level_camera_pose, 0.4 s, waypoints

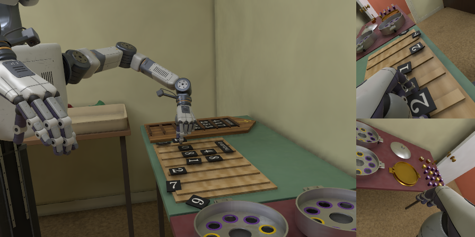R -233 165 543, 0 100 0, 90 0 -43, 96, tips 15 -12 123, 21 106 124, 4 106 125, -13 107 122, -28 104 102. L -15 426 1332, -16 99 -4, -20 0 98, 27, tips 15 -17 124, 15 -74 125, 6 -44 65, -10 -41 58, -21 -40 53. Base. Camera 488, -1 25 97, 100 5 0
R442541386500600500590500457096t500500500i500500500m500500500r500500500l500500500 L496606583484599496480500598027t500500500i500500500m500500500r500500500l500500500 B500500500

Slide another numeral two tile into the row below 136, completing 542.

L501607613484599497481500598012t500492499i500507499m500499499
